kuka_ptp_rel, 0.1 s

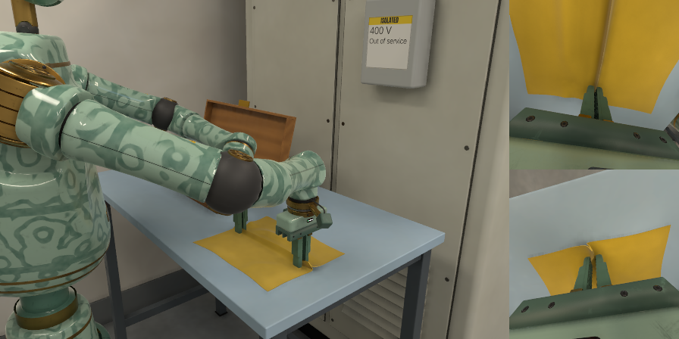R joints 72 29 -84 73 -136 93 -89, 538 -184 14, 0 1 -100, -96 -28 -1, 9. L joints 73 12 -92 77 -139 96 -36, 472 26 13, -1 0 -100, -96 -27 1, 3. Torso joints 371. Base. Camera 139 -907 489, 35 88 -30, 93 -38 -1

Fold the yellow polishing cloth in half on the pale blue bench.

R: PTP_REL {A1 1.29, A2 0.77, A3 -0.15, A4 1.74, A5 0.23, A6 1.40, A7 0.24}
R: GRIP(4.4)
L: PTP_REL {A1 1.33, A2 0.48, A3 0.14, A4 1.60, A5 0.45, A6 1.28, A7 0.28}
L: GRIP(6.0)
